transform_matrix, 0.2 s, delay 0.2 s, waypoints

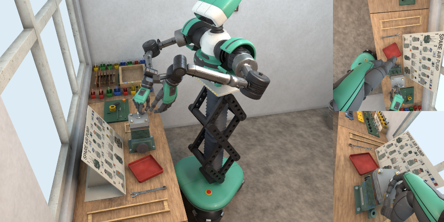R 470 35 193, 1 0 -100, 83 56 1, 5, tips 19 32 106, 21 59 109, 6 45 63, -10 42 56, -22 42 51. L 501 302 450, 32 -85 -41, 8 -41 91, 10, tips 69 -88 87, 29 -109 120, 5 -116 127, -18 -110 121, -41 -93 104. Base. Camera 837 1258 1057, -31 -77 -56, -91 40 -4
right matrix: -0.558 0.830 0.007 0.470 0.830 0.558 0.003 0.035 -0.001 0.007 -1.000 0.193; gripper: 0.005; thumb: 0.019 0.032 0.106; index: 0.021 0.059 0.109; middle: 0.006 0.045 0.063; ring: -0.010 0.042 0.056; little: -0.022 0.042 0.051
left matrix: 0.943 0.081 0.323 0.501 0.327 -0.412 -0.851 0.302 0.064 0.908 -0.415 0.450; gripper: 0.010; thumb: 0.069 -0.088 0.087; index: 0.029 -0.109 0.120; middle: 0.005 -0.116 0.127; ring: -0.018 -0.110 0.121; little: -0.041 -0.093 0.104
base: 0.000 0.000 0.000

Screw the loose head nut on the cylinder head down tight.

right matrix: -0.560 0.829 0.004 0.471 0.829 0.560 0.003 0.035 0.001 0.005 -1.000 0.192; gripper: 0.014; thumb: 0.017 0.028 0.106; index: 0.017 0.069 0.107; middle: 0.006 0.044 0.072; ring: -0.010 0.040 0.064; little: -0.021 0.039 0.055
left matrix: 0.941 0.083 0.327 0.500 0.332 -0.405 -0.852 0.301 0.061 0.911 -0.409 0.450; thumb: 0.068 -0.087 0.087; index: 0.029 -0.110 0.120; middle: 0.005 -0.117 0.127; little: -0.041 -0.093 0.105
base: -0.001 0.000 0.000
